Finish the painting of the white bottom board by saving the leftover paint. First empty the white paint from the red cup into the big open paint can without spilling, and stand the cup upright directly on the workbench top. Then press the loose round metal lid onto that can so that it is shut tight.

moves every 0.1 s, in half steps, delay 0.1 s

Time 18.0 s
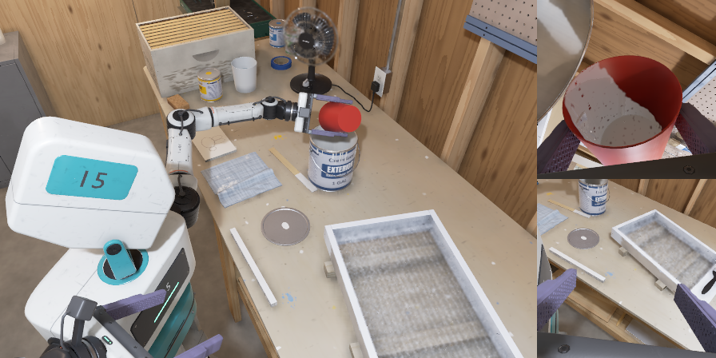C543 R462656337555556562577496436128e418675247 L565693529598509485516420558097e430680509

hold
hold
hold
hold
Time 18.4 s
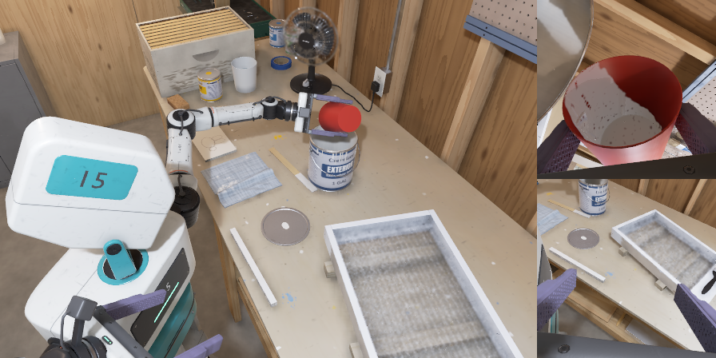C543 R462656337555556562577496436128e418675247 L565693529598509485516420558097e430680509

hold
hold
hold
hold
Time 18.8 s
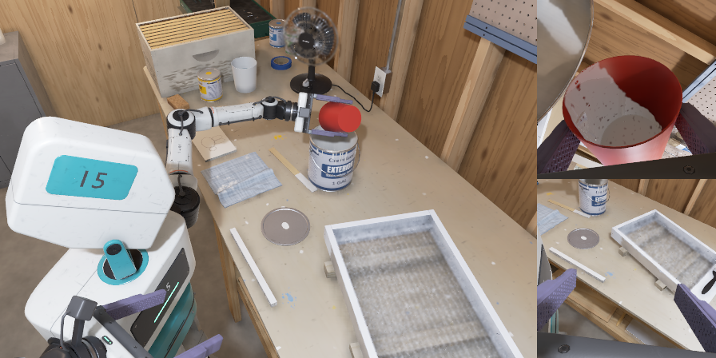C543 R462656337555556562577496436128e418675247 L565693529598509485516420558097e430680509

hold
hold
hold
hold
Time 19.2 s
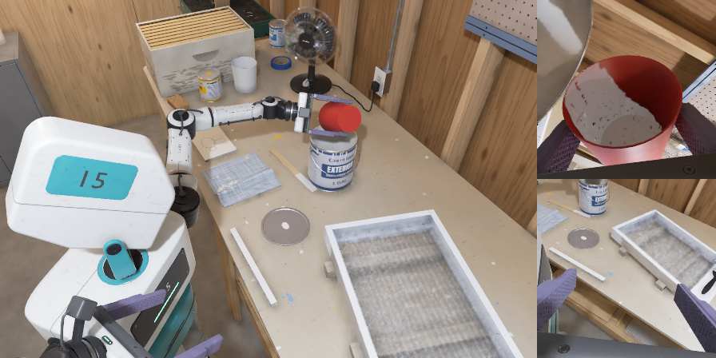C543 R462656337555556562577496436128e418675247 L565693529598509485516420558097e430680509

hold
hold
hold
hold
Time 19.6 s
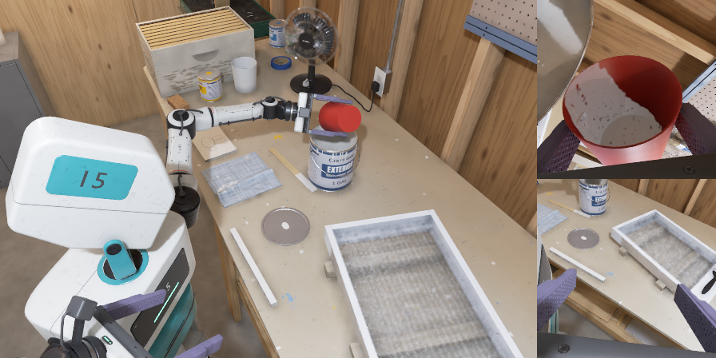C543 R462656337555556562577496436128e418675247 L565693529598509485516420558097e430680509

hold
hold
hold
hold
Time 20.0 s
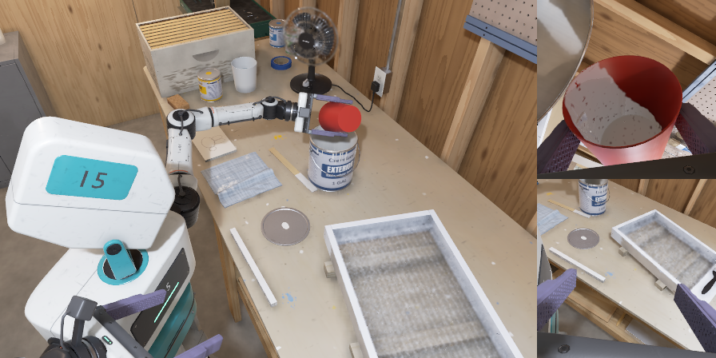C543 R462656337555556562577496436128e418675247 L565693529598509485516420558097e430680509

L501500498503500502500
L501502496508500503500
L504506491516502508500
L507508486523504513500
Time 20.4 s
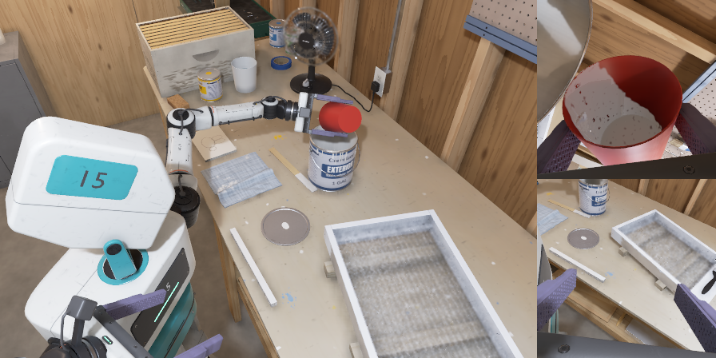C543 R463656337555556562577496436128e418675247 L565693529598511485517419555097e430679508

L508506481528504516500
L505502482531506515500
L503500481531508515500
L504502479531508515500
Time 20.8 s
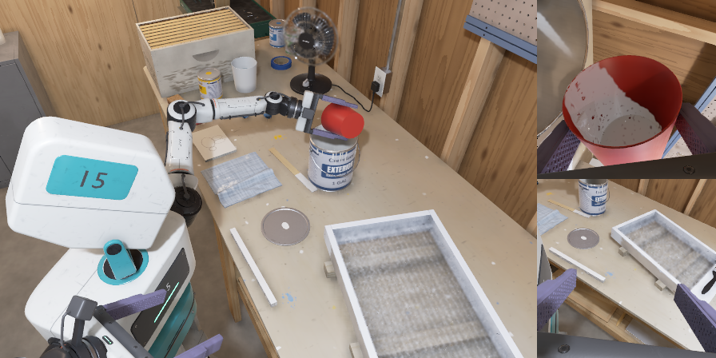C543 R463656337555556562577496436128e418675247 L567694525596525485528411537097e433669507

L505502477532510514500
L504502476532510514500
L501504477530512513500
L498504477530514513500
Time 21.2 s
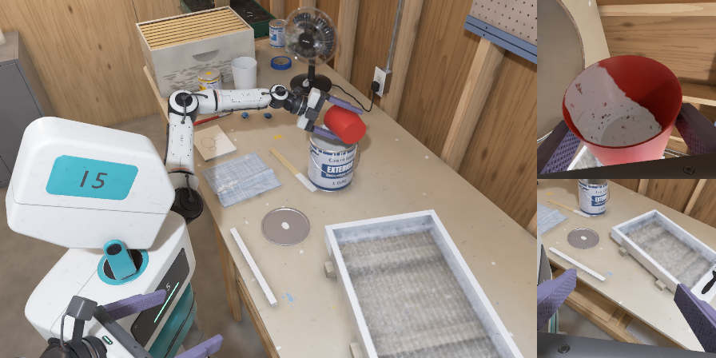C543 R463656337555557562577496436128e418675247 L567695521591539486540409512097e436659503

L497502479531514511500
L494502480532516509500
R504508508 L492504480531518508500
R510516518500498500490 L488504485529518507500
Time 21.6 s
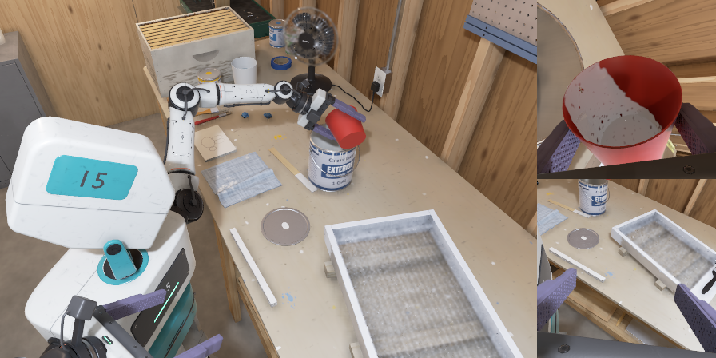C543 R462656337555556562577496436128e418675247 L567696516586550487548413485097e438652500

R519532537502496501500 L489504488529518507500
R528544552503496499480 L488504490530518505500
R536554562503494499500 L484506495530520505500
R537560567503494499470 L480506506531520504500
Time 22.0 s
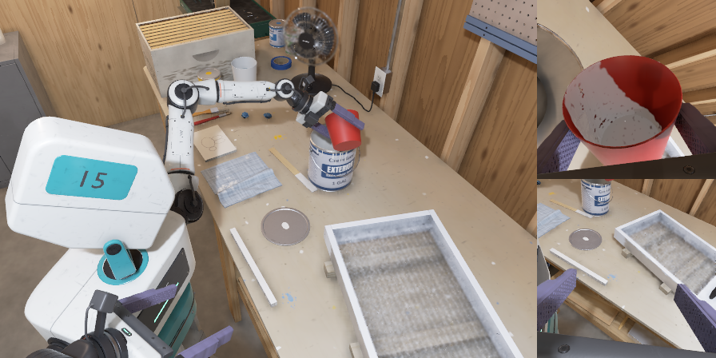C543 R467663345553556563578496438128e423677248 L564697513581557488548422460097e438649498

R538564573503494499500 L475502538529514503500
R538564573504494498460 L470500571531506504500
R538562573504494498500 L468496592531500504500
R539562571503494499476 L466494602529498503500
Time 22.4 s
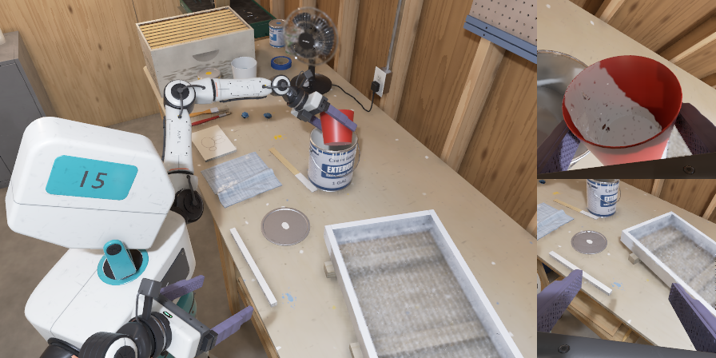C543 R475677360550555567581497441103e434682253 L559697521579561493545436437097e436649498

R539564571501494498500 L466498607528496502500
R539564571503494499490 L467504608528496502500
R539564571503494499500 L468514606529496503500
R540564570504494498491 L469526602529496503500
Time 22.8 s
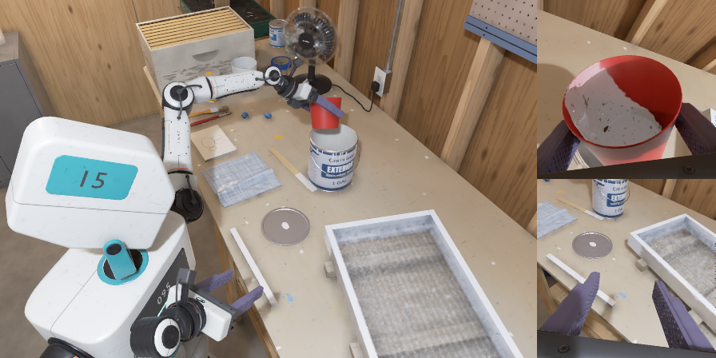C543 R484691376547554570584498446069e447688262 L551697544578562508547452426097e434652500

R542562571504494498500 L469538597527494503500
R541562572503494499490 L470550593525494502500
R542564571503494499500 L474560586523496501500
R540566570503494499490 L476568580521498502500
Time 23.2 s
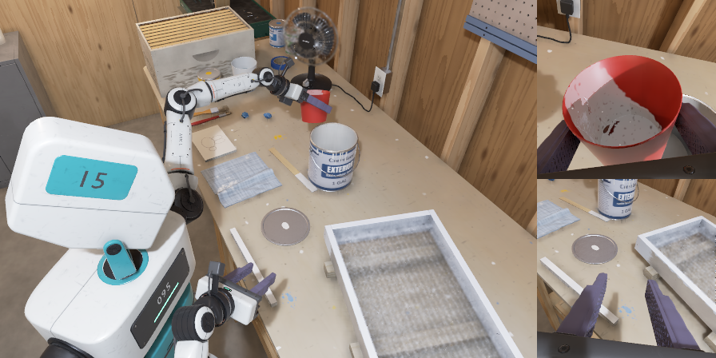C543 R492705392543552574587499450050e457698273 L544705566576560524550469419097e434659503

R540564570503496499500e526538555 L475572577521496502500
R542564571501496498490e523536556 L475574574521496502500
R542564571501494498500e520534556 L476574573521496502500
R540564570503494499490 L476574573519496503500
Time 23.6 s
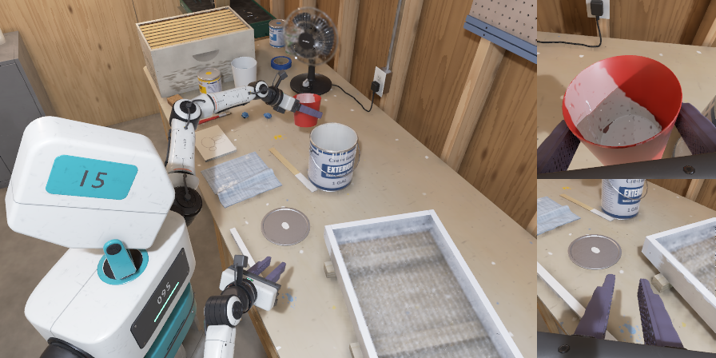C543 R501719408540551576589499454030e463706285 L539721583575556534551482416097e435672508

R540562570503494499500 L476574573519496503500
R541562568504494498491 L477572568519496503500
R541562568504496498500 L483574551515498503500
R540564567503496499496 L489574531509498501500
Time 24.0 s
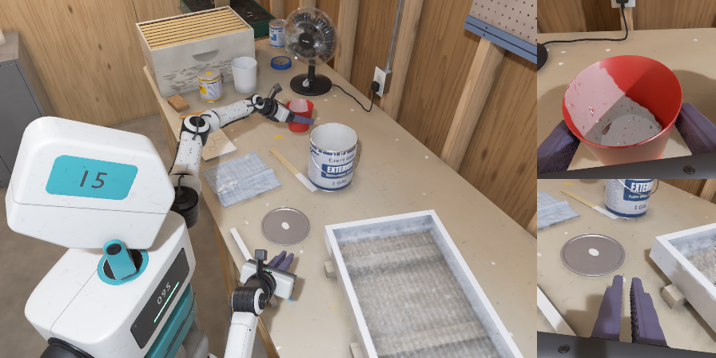C543 R510733424536549580591500459011e466714299 L534737599574552543553496415097e441688510

R538560563501494498500 L496562514
R535552556501496498495 L499544504
R527538539 L501530498
R516524523500500500500e501498527 L501520498
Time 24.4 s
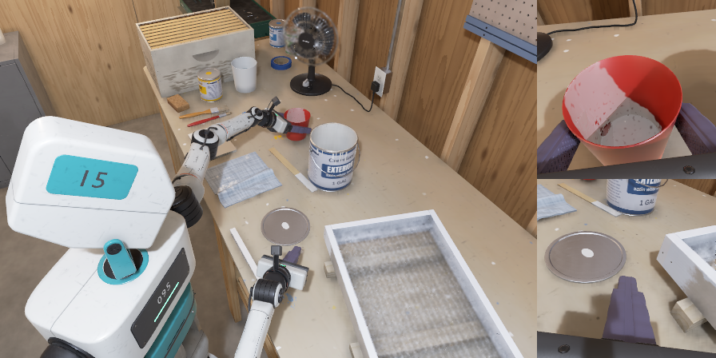C543 R517746438533547582593500463000e467718313 L533751603573550546553500415097e446700509

R511510509 L498514499
R507504504500500500500
hold
hold
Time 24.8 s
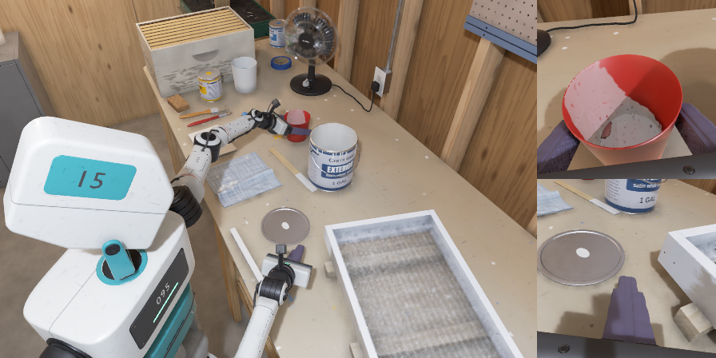C543 R519749441532547582593500463000e468717317 L533752603574549546554499416097e447701508

R502502501500500500500
hold
hold
hold
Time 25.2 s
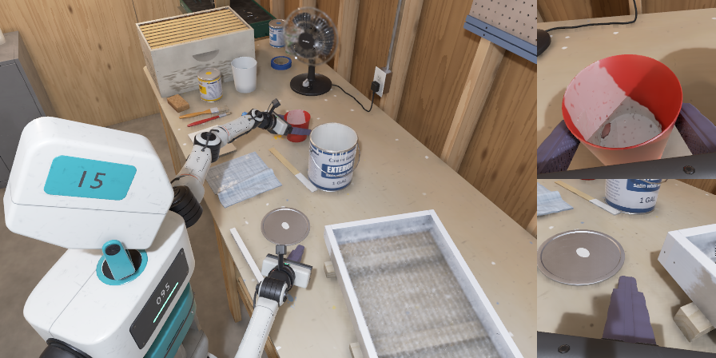C543 R519749441532547582593500463000e467717317 L533752603574550546554499416097e448701508

hold
hold
hold
hold
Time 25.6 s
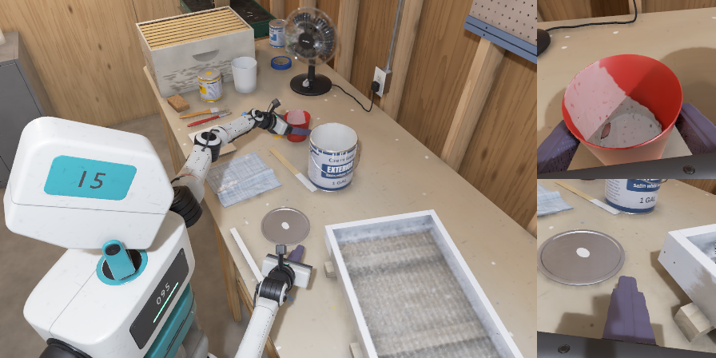C543 R519749441532547582593500463000e467718317 L533752603574549546554499416097e448701508

hold
hold
hold
hold
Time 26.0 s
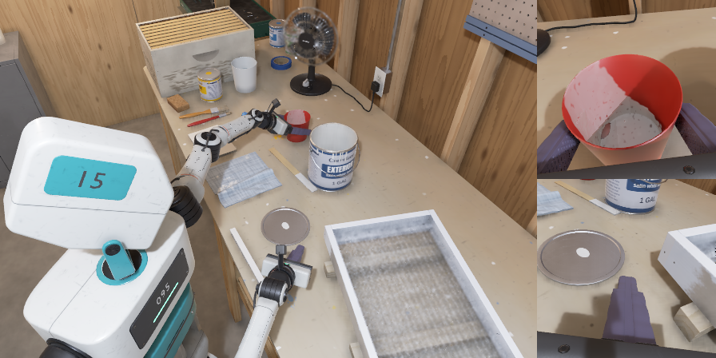C543 R519749441533547582593500463000e467717317 L533752603574550546554499416097e448701508

hold
hold
hold
hold
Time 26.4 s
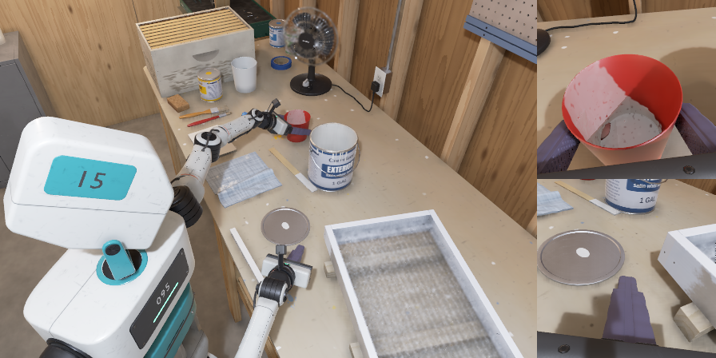C543 R519749441533547582593500463000e467717317 L533752603574550546554499416097e448701508

hold
hold
hold
hold
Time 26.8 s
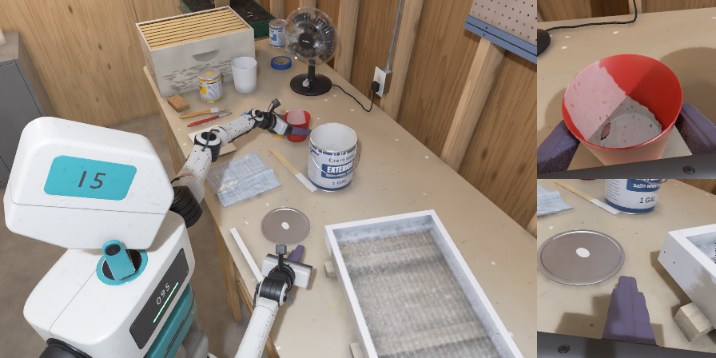C543 R519749441533547582593500463000e467717317 L533752603574550546554499416097e448701508

hold
hold
hold
hold
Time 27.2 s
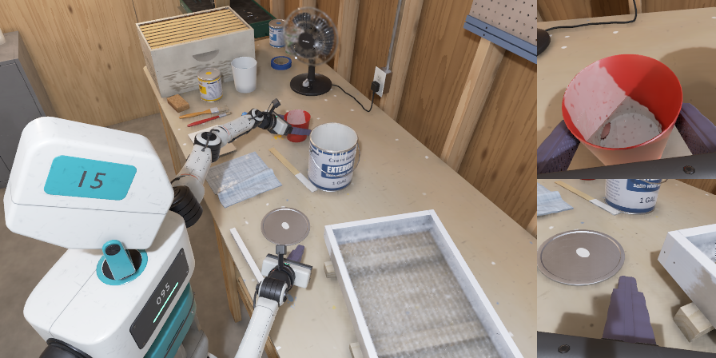C543 R519749441533547582593500463000e467717317 L533752603574550546554499416097e448701508

hold
hold
hold
hold
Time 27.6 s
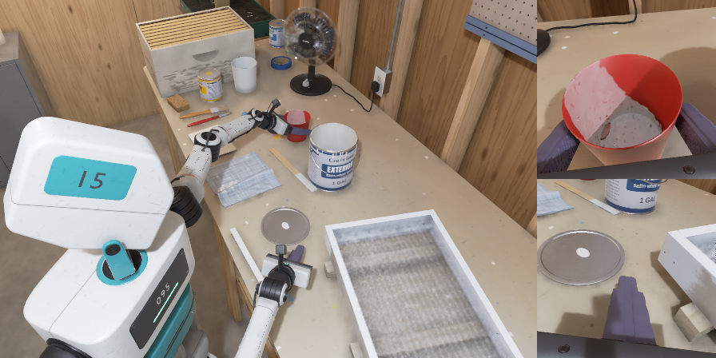C543 R519749441532547582593500463000e467717317 L533752603574550546554499416097e448701508

hold
hold
hold
hold
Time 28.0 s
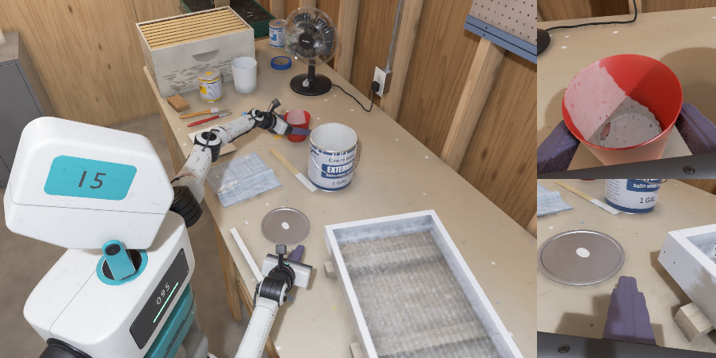C543 R519749441532547582593500463000e467717317 L533752603574550546554499416097e448701508

hold
hold
hold
hold
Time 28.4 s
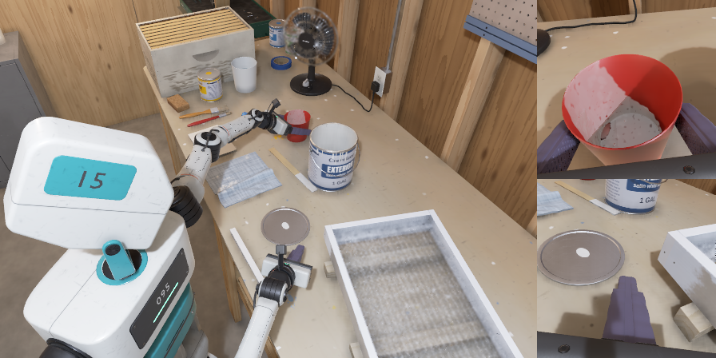C543 R519749441532547582593500463000e467717317 L533752603574550546554499416097e448701508

hold
hold
hold
hold
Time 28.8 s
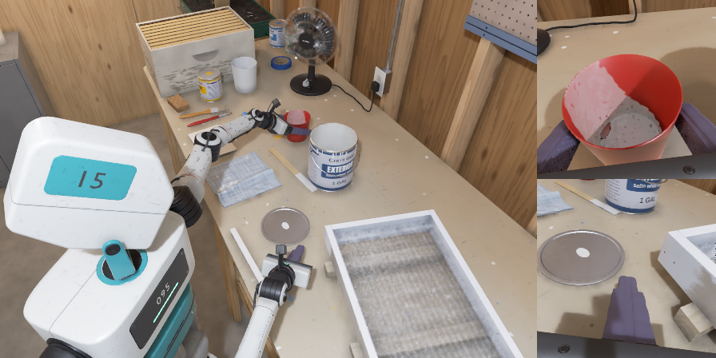C543 R519749441533547582593500463000e467717317 L533752603574550546554499416097e448701508

hold
hold
hold
L499512502502500501531
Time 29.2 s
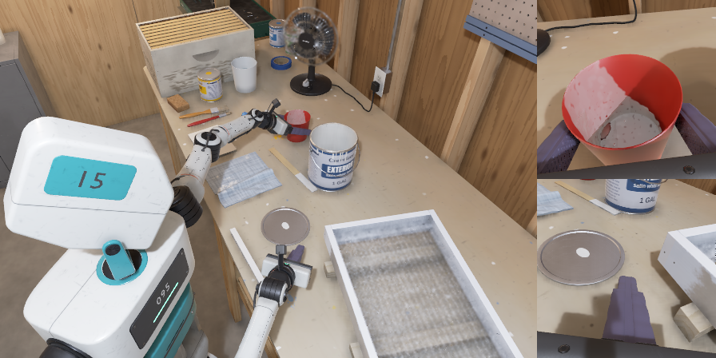C543 R519749441532547582593500463000e467717317 L533752603574550546554499416097e448701508

hold
hold
L502506501502500501500
hold
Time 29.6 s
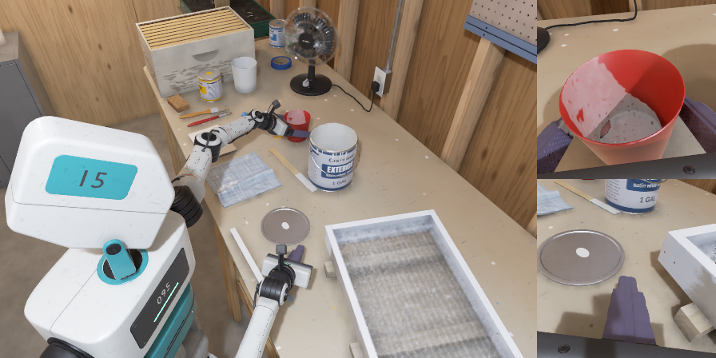C543 R520749441532547582593500463000e467718317 L533754603573550546554499416128e447702508

hold
hold
hold
R500500500 L497498498
